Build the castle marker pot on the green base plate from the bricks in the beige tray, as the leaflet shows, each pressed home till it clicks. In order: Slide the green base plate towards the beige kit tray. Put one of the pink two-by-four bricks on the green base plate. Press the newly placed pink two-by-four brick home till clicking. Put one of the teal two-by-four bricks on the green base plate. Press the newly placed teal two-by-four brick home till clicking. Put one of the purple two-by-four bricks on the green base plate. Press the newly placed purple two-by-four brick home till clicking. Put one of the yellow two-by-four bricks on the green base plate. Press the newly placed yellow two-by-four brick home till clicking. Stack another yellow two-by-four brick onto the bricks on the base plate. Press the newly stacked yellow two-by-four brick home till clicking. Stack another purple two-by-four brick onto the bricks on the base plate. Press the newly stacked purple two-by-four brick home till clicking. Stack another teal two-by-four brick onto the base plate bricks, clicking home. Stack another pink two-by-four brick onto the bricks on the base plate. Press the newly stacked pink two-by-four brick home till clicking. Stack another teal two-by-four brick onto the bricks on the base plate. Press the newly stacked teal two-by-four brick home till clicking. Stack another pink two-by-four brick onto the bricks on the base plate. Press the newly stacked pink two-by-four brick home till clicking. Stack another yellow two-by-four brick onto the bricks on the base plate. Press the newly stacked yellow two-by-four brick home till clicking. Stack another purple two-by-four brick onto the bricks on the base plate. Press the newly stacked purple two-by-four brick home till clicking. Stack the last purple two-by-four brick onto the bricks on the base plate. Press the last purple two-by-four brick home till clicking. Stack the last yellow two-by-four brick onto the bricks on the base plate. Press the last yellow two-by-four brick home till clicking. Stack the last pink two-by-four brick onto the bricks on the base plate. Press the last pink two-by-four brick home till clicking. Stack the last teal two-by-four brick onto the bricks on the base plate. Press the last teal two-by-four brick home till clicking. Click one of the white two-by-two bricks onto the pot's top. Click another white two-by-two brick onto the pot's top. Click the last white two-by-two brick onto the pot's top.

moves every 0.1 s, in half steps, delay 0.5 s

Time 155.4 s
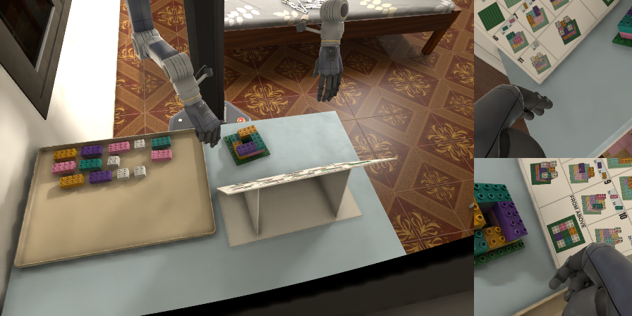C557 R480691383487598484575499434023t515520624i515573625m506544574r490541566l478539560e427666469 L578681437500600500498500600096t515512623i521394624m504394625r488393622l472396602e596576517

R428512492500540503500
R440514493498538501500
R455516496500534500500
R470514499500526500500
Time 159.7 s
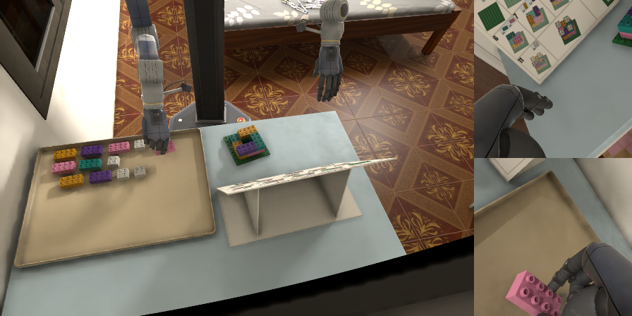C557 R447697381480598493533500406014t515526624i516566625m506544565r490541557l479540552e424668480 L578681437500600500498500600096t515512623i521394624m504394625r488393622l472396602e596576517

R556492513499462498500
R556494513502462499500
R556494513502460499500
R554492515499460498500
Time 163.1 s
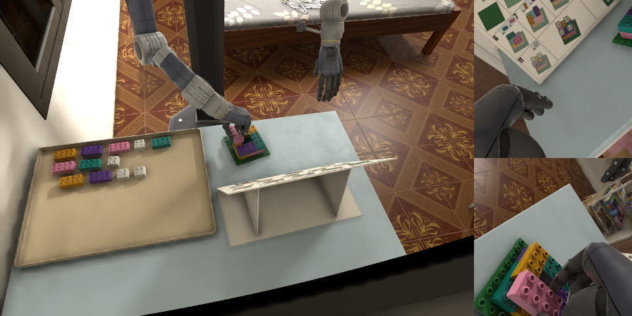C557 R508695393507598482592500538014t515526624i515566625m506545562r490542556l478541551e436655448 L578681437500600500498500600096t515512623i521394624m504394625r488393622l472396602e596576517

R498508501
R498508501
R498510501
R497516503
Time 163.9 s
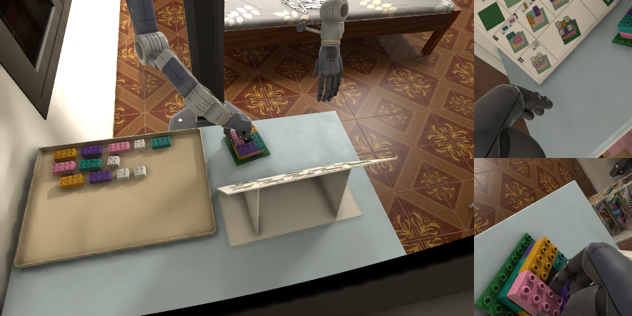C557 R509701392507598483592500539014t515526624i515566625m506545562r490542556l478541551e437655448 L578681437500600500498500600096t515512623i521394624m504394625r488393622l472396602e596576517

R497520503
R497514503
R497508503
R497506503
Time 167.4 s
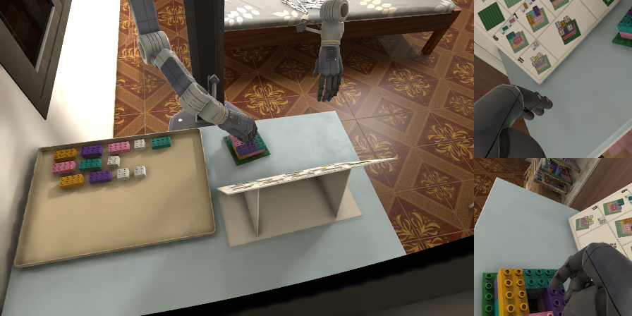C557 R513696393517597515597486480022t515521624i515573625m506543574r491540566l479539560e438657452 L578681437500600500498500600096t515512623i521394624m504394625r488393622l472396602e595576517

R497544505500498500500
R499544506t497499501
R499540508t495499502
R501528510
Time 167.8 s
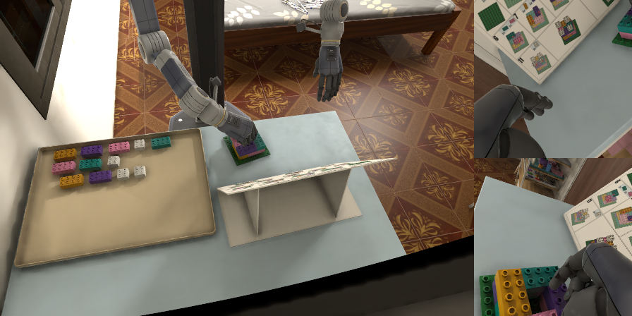C557 R514698393518597516596486474023t516521624i515573625m506543574r491540566l479539560e438657453 L578681437500600500498500600096t515512623i521394624m504394625r488393622l472396602e596576517

R501516510t492498502
R501508507
R498498507t493498501
R497484505
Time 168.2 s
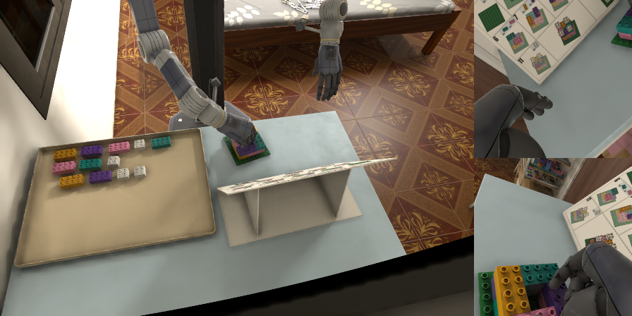C557 R513698392518597516596487474022t519522623i515573625m506543574r491540566l479539560e438657452 L578680438500600500498500600096t515512623i521394624m504394625r488393622l472396602e596576516

R493470501499502498500t495498500
R475464498497516503500t500500499
R454466494494528508500t503501499
R444472492493534511500t504501499
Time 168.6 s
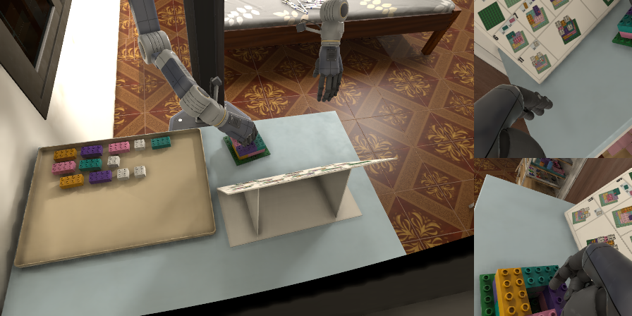C557 R514698393517597517596488475022t516521625i515573625m506543574r491540566l479539560e438657452 L578681437500600500498500600096t515512623i521394624m504394625r488393622l472396602e596576517

R448478491495534512500
R468488493496520508500t502500500
R487496497498506504500
hold
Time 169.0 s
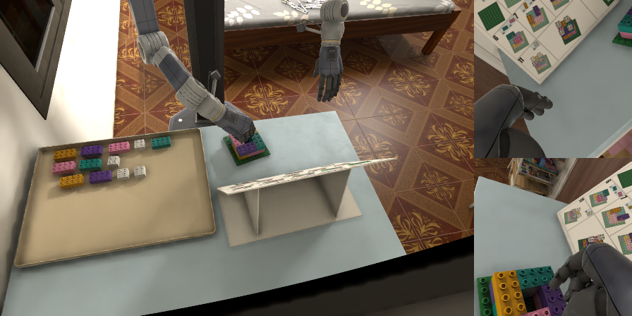C557 R510692392516598514594489467024t511520625i515573625m506543574r491540566l479539560e437659454 L578681437500600501498499600096t515512623i521394624m504394625r488393622l472396602e596575517

R500500503500500500500
R497498503500502500500
R484498503498512504500
R470500504495522509500
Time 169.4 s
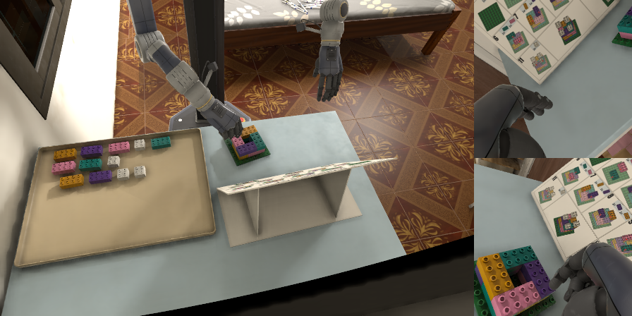C557 R501688390512599507586493450023t515521624i515573625m506543574r491540566l479539560e433662460 L578681437500600500498500600096t515512623i521394624m504394625r488393622l472396602e595575517

R453500506493528511500
R436500504493530511500
R420502504493528511500
R410504505496528511500
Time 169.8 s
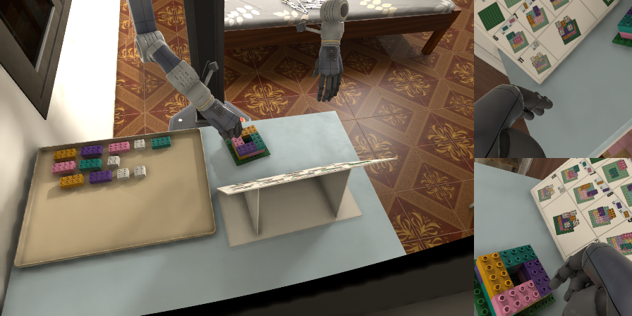C557 R501688390511599507586494448023t515521624i515573625m506543574r491540566l479539560e433662460 L578681437500600501498499600096t515512623i521394624m504394625r488393622l472396602e596575517

R404508504496528511500
R403510506495528512500
R403512506495530512500
R404514504495528512500
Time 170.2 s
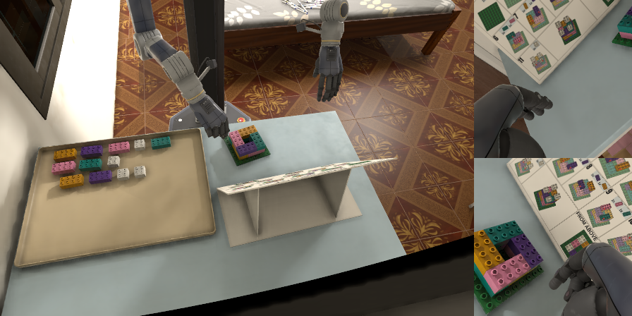C557 R489689391504600501573498432023t515521624i515573625m506543574r491540566l479539560e430665467 L578681437500600500498500600096t515512623i521394624m504394625r488393622l472396602e595576517

R406516503495528512500
R409518503493528511500
R421520506493528511500
R436520504495528512500
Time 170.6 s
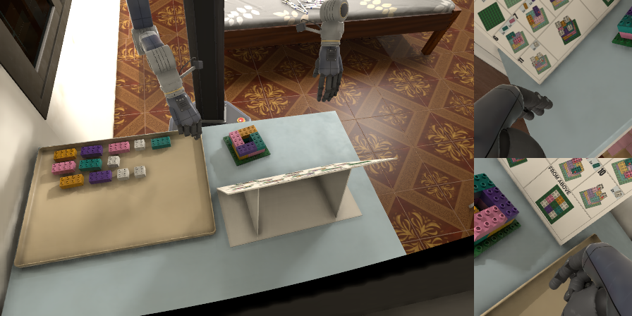C557 R468691392496600498557501418023t515521624i515573625m506543574r491540566l479539560e425668477 L578681437500600500498500600096t515512623i521394624m504394625r488393622l472396602e596576517

R456520503496524511500
R474520503498516507500
R488516502497508503500
R496510501498502501500
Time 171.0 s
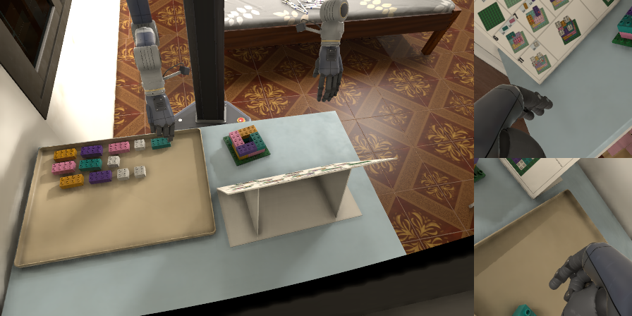C557 R448694393487599495537501407023t515521624i515573625m506543574r491540566l479539560e422669487 L578681437500600500498500600096t515512623i521394624m504394625r488393622l472396602e596576517

R498506501
R498504501
R498504501
hold
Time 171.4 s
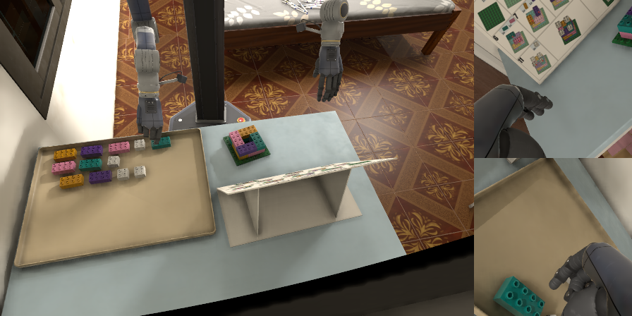C557 R439699393480598496523500403023t515521624i515573625m506543574r491540566l479539560e421669492 L578681437500600501498499600096t515512623i521394624m504394625r488393622l472396602e596576517

hold
hold
R498512501
R498524501
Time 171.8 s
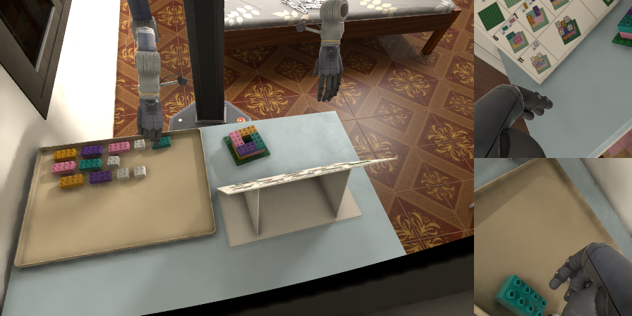C557 R439700393479598495523500403023t515521624i515573625m506543574r491540566l479539560e421669493 L578681437500600500498500600096t515512623i521394624m504394625r488393622l472396602e596576517

R498526501
R498520501
R498514501
R498510501
hold
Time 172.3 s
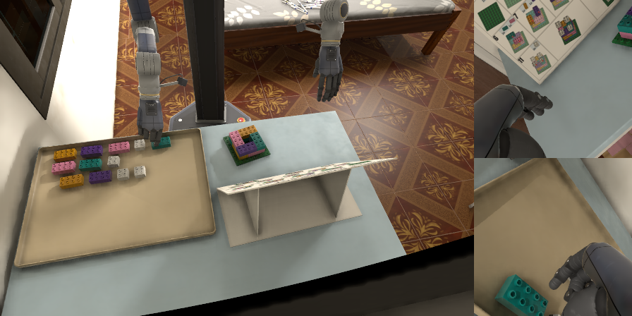C557 R439701393479598495523500403023t515521624i515573625m506543574r491540566l479539560e421669493 L578681437500600500498500600096t515512623i521394624m504394625r488393622l472396602e596576517

hold
R498500501
hold
hold
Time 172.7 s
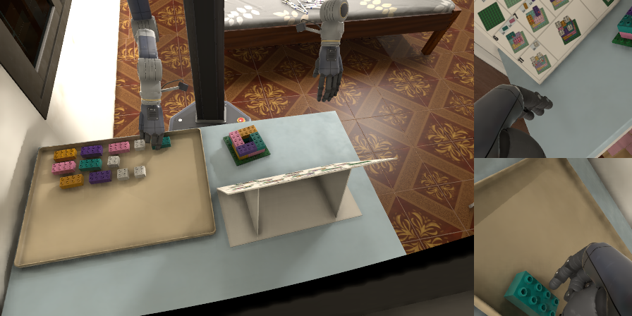C557 R439706393479598495523500403023t515521624i515573625m506543574r491540566l479539560e421669494 L578681437500600500498500600096t515512623i521394624m504394625r488393622l472396602e596576517

hold
Rt500505500i500495500
hold
Rt500505500i500494500
Rt500505500i500494500
Rt500506499i501493499l500500499
Rt502519494i503481494m500500497r499500497l500500498
Rt503530489i505471488l500500497
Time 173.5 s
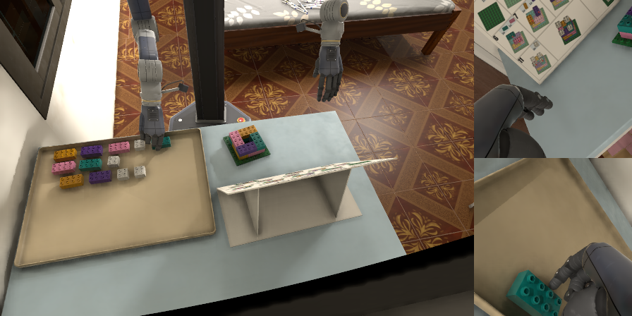C557 R439707393479598495523500403022t515521625i515572625m506543574r491540566l479539560e421669494 L578681437500600500498500600096t515512623i521394624m504394625r488393622l472396602e596576517

Rt503533487i505468486m500500497l501500497
R498490504t504534487i506468486m500500497r500500497
R498476504t503534487m500500497l501501497
R508462501m500500497r500500497
R526452499500498500500t504534486m500500497r500500497l500500498
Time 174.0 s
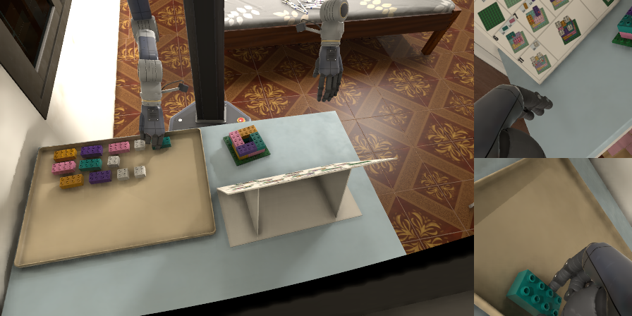C557 R439707393479598495523500403015t515526625i515567626m506543574r490540566l479539559e421669494 L578681437500600500498500600096t515512623i521394624m504394625r488393622l472396602e596576517

R550456497500496500500m500500497l500500498
R576468497500496500500m500500497r500501497l500500498
R593478495500496500500
R598484496502494499500t504533487m500500497r500501498l500501498
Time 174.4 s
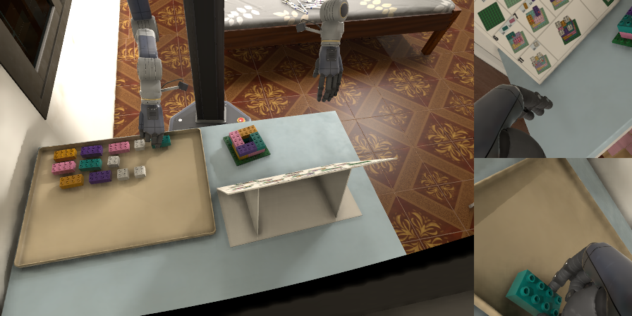C557 R439705393479598495523500403014t515526624i515566625m507544570r490540562l479539556e421669494 L578681437500600500498500600096t515512623i521394624m504394625r488393622l472396602e596576517

R600488498502494499500
R600488498499494498500
R598490496499494498500m500501499r500501499l500501499
R598490496500494500500
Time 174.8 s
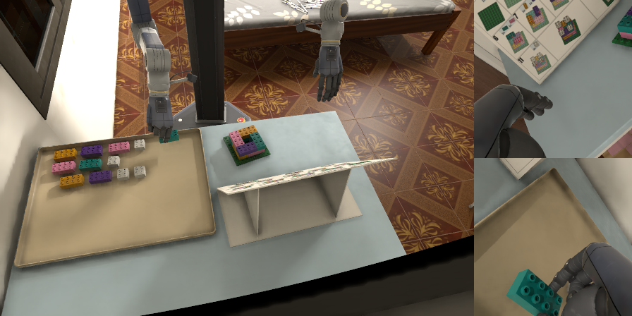C557 R450696392479598495525500403013t515527624i515567625m507544566r490540559l479540553e422669487 L578681437500600501498499600096t515512623i521394624m504394625r488393622l472396602e596576517

R600490495500494500500
R600490495499494498500r499502499l500501500
R598490496499494498500
R597492497
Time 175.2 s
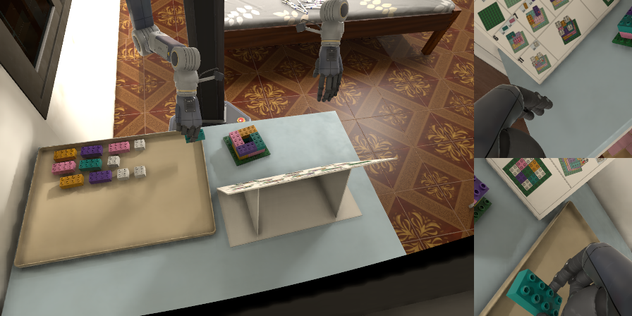C557 R472693391480598494529500404014t515527624i515567625m507544563r490541557l478541551e427668476 L578681437500600501498499600096t515512623i521394624m504394625r488393622l472396602e596576517

R590494498500494497500
R577496498500494497500
R560500500499494498500
R541504499
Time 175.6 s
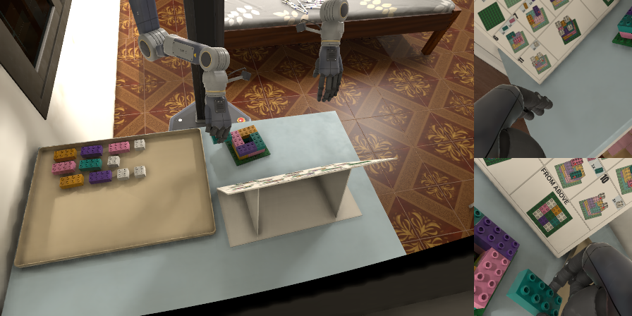C557 R494692389480598493533500406014t515527624i515567625m507545563r490542556l478541551e437663464 L578681437500600501498499600096t515512623i521394624m504394625r488393622l472396602e596576517

R521508500
R507508502
R498508501500498500500
hold
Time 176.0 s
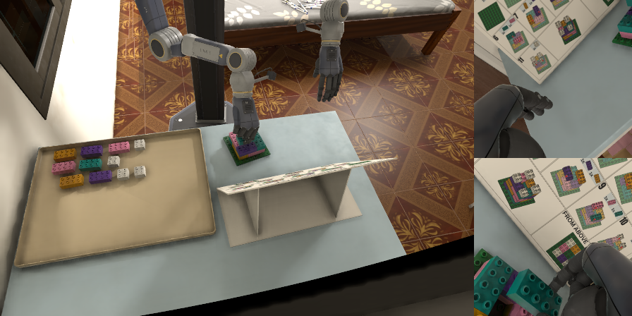C557 R514691387480598493536500407014t515527624i515567625m507545563r489543556l478542551e449656457 L578681437500600500498500600096t515512623i521394624m504394625r488393622l472396602e596576517

R497504500
hold
hold
hold
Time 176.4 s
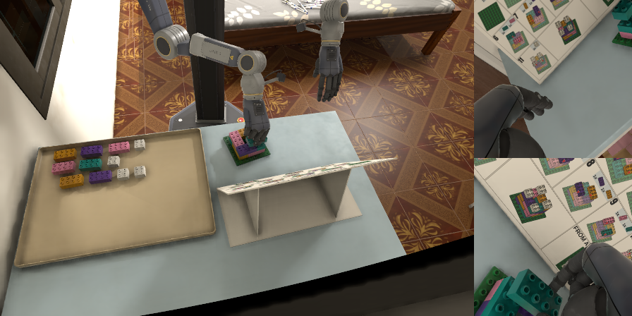C557 R520692387481598492538500407014t515527624i515567625m507545563r489543556l478542551e452653455 L578681437500600500498500600096t515512623i521394624m504394625r488393622l472396602e596576517

R497506503500500497500
R497512503
R497512503
R497508503
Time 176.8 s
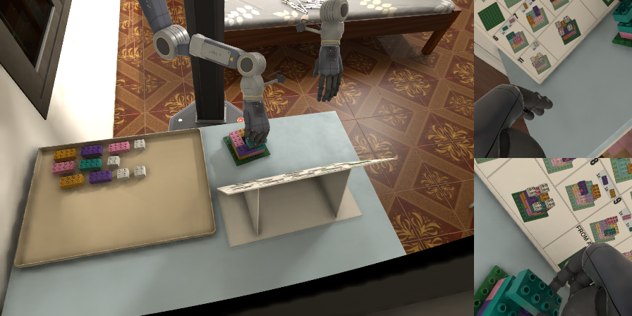C557 R520694387480598492539500408014t515527624i515567625m507545563r489543556l478542551e452653455 L578681437500600500498500600096t515512623i521394624m504394625r488393622l472396602e596576517

R497512503
R498516501
R498524501
R497530503
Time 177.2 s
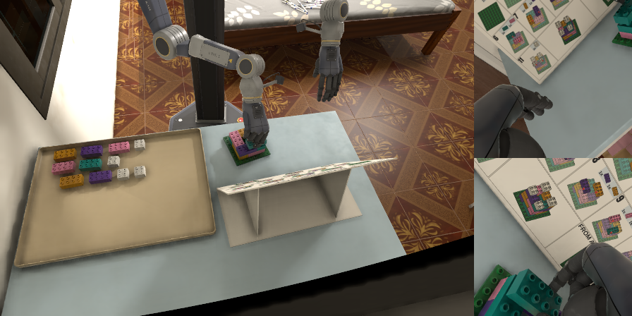C557 R520695387481598492539500408014t515527624i515567625m507545563r489543556l478542551e452654455 L578681437500600500498500600096t515512623i521394624m504394625r488393622l472396602e596576517

R497528503
R497526503
R497520503
R495514504
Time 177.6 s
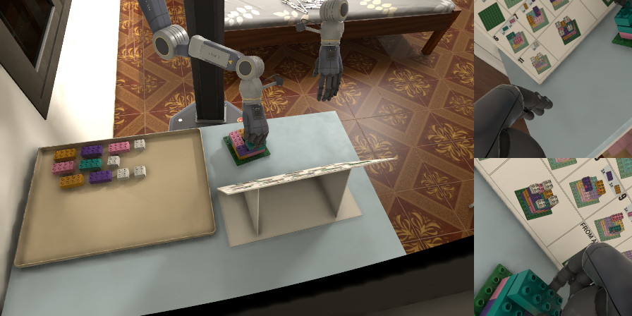C557 R520697387482598491539499408014t515527624i515566625m507545563r489543556l478542551e452654456 L578680437500600500498500600096t515512623i521394624m504394625r488393622l472396602e596576517

R495508504
R497506503
R498506504
hold
hold
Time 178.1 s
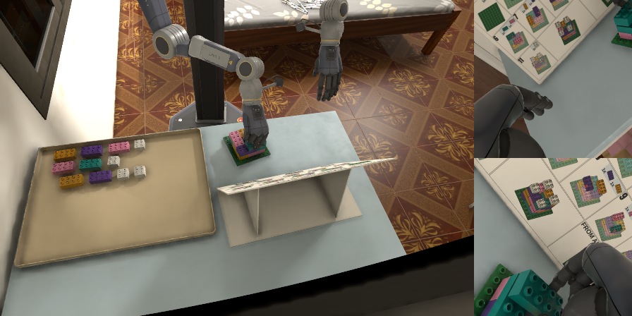C557 R520697387482598491538499408014t514526624i515566625m507545563r489543556l478542551e452654456 L578681437500600500498500600096t515512623i521394624m504394625r488393622l472396602e596576517

Rt502518495i503483495
Rt500499500i500499500
Rt500498500i500501500
Rt500497500i500502500
Rt500497500i500503500
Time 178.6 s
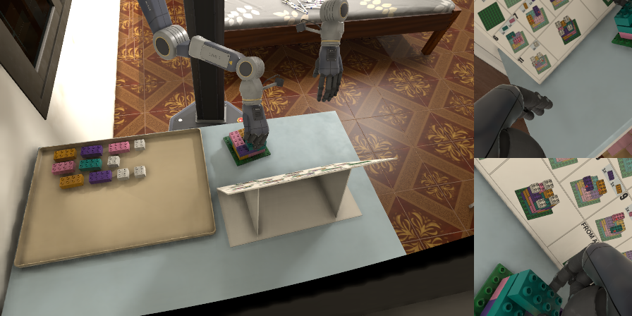C557 R520697387482598492538499408014t515526624i515566625m507545563r489543556l478542551e452654456 L578681437500600500498500600096t515512623i521394624m504394625r488393622l472396602e596576517

Rt500495500i500505500m500499503r500499502l500499501
Rt500497500i500505500m500499506r501496504l501497503
Rt501499500i501502500m500500507r500499505l501498506
R497484500m500500506r500499503l501499504
R497458500i500499500m500500506r500500506l500500502
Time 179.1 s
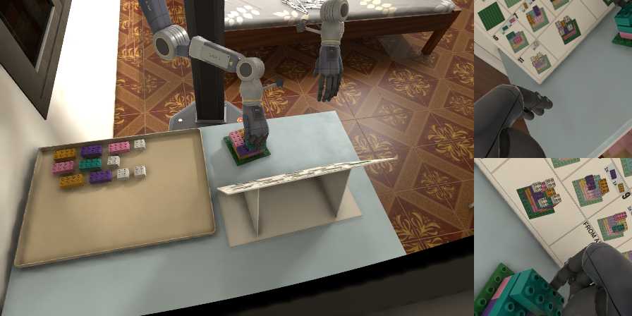C557 R520698387482598492539500408019t514523624i515569625m507545563r489543556l478542551e452654456 L578681437500600501498499600096t515512623i521394624m504394625r488393622l472396602e596576517

R500452497502500490500l500500502
R505470493504498476500r500499505
R508488488503498466500r500500502
R510496487502498462500l500500502
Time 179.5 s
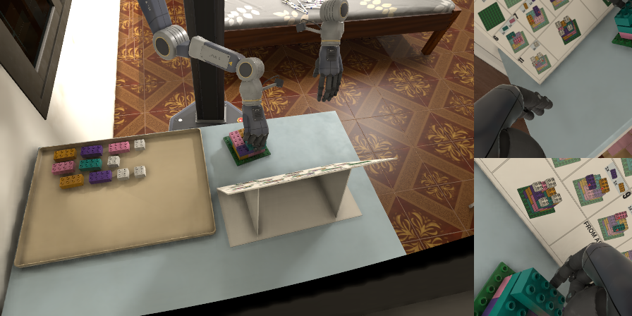C557 R520698387481598492539500408024t515520624i515574625m507544569r490541560l478540555e452654456 L578681437500600500498500600096t515512623i521394624m504394625r488393622l472396602e596576517

R510500487504498461500
R510504487504496461500
R507508489501498470500l501500501
R502512496501500486500
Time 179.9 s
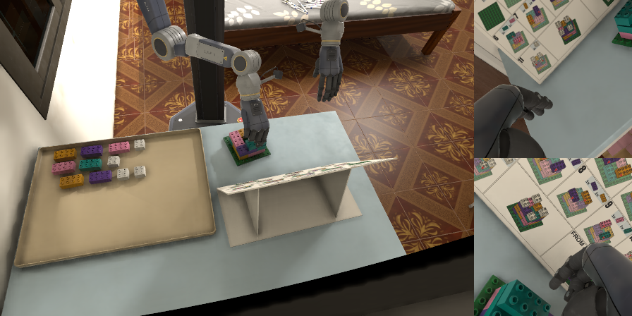C557 R522690386493600493539497408023t515521624i515573625m507543574r490540566l478540557e450655456 L578681437500600500498500600096t515512623i521394624m504394625r488393622l472396602e596576517

R498518501
R497524503
R497530503
R497542503
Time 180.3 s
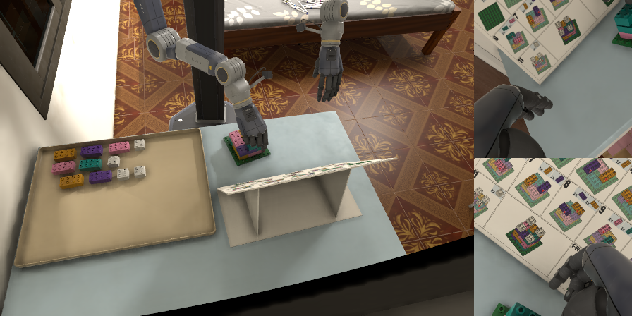C557 R525691382521598496539487409023t515521624i515573625m507543574r490540566l478540559e445658458 L578681437500600500498500600096t515512623i521394624m504394625r488393622l472396602e596576517

R497544503
hold
R495538504500500503500t499500501
R497524503t499500502
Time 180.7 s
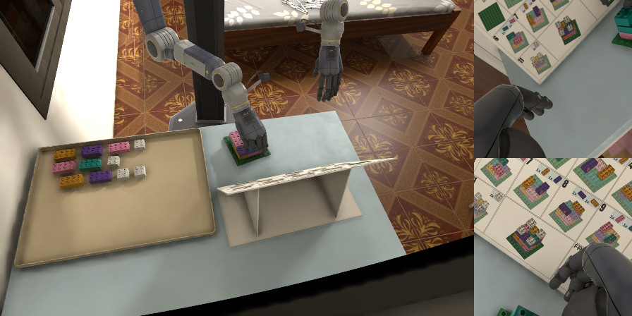C557 R526693382525597496538486409023t515521624i515573625m507543574r490540566l479540559e444659459 L578680437500600500498500600096t515512623i521394624m504394625r488393622l472396602e596576517

R497514503
R497504503t498499502
R495492504
R495478504
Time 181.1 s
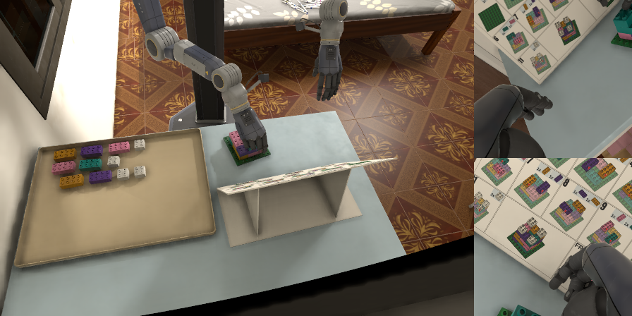C557 R526693382526597496538486409022t516521623i515573625m507543574r490540566l479540559e444659459 L578680438500600500498500600096t515512623i521394624m504394625r488393622l472396602e596576517

R489466509498504507500t500499500
R472462523500512521500t501500499
R462466532500516531500
R457474533500518534500
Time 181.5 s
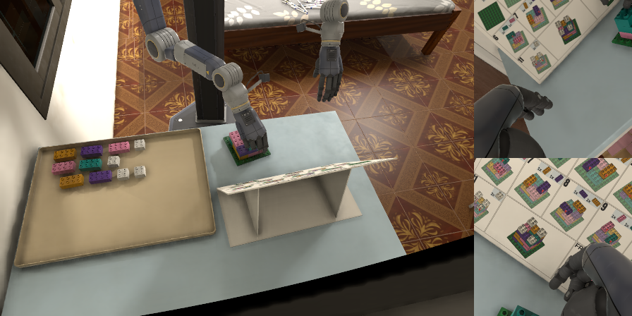C557 R526693382525597496539487409022t515522625i515573625m507543574r490540566l479540559e444659459 L578681437500600501498499600096t515512623i521394624m504394625r488393622l472396602e596576517

R467484525499516527500
R485492513499508514500
hold
hold
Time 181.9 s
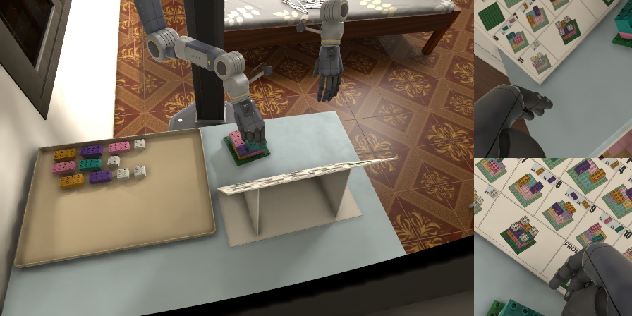C557 R522686385514599495535490407023t515521625i515573625m507543574r490540566l479540559e444659459 L578681437500600500498500600096t515512623i521394624m504394625r488393622l472396602e595575517

R509508489501492486500
R522518479500484472500
R525528477500482466500
R523532478500482466500
